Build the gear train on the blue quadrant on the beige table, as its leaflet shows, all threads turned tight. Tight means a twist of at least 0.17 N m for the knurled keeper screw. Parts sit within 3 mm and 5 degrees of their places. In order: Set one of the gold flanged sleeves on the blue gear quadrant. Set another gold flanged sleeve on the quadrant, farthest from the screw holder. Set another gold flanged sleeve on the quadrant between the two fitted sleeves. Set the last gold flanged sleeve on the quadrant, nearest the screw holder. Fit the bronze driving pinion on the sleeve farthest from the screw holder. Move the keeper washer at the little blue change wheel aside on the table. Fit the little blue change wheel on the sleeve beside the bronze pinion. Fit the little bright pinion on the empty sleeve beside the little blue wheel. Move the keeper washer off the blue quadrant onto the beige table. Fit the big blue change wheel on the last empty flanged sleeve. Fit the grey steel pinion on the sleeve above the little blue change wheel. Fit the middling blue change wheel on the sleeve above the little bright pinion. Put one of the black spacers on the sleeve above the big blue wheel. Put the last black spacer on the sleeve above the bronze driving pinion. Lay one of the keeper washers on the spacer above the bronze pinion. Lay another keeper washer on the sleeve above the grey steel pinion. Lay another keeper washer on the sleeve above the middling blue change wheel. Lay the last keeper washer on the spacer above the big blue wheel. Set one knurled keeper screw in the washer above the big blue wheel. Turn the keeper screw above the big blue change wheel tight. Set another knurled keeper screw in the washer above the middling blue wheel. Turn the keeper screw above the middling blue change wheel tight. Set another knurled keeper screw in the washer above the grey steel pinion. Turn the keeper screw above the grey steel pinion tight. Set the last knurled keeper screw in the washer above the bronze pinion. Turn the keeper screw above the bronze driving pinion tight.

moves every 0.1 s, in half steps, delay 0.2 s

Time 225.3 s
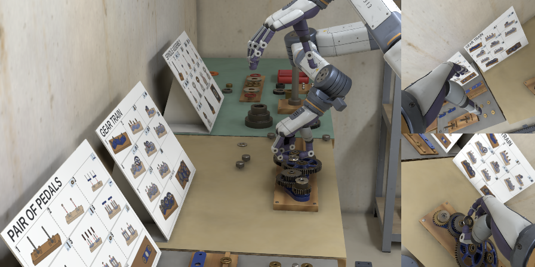C520 R553668640500600500401500483017t517521607i518564608m506544566r490541560l479540554e570614728 L538588574500600500599500487096t515512623i521394624m504394625r487393622l472396602e598588513

hold
R500514500
R498528501
R498540501
R498538501e503514497
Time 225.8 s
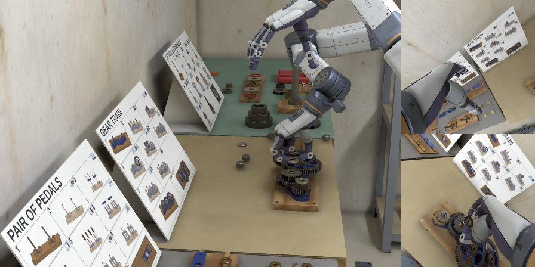C520 R552670640500600500401500483017t517521607i518564608m506544566r490541560l479540554e570614728 L538588574500600500599500487096t515512623i521394624m504394625r487393622l472396602e598588513

R500534500
R499522498
R500510500
hold
hold
